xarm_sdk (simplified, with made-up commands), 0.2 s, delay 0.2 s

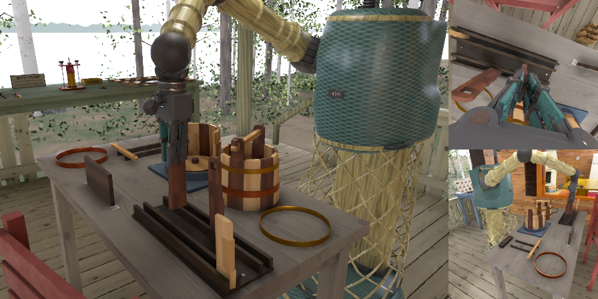R 884 6 989, 0 -2 -100, -1 -100 2, 11. Base. Camera 1326 687 1271, -63 -71 -32, -75 66 1
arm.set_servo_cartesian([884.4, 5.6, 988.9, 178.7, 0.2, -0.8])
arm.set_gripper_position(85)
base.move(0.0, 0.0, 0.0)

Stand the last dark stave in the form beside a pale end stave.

arm.set_servo_cartesian([863.7, -35.5, 989.6, 178.4, 0.7, 17.0])
arm.set_gripper_position(0)
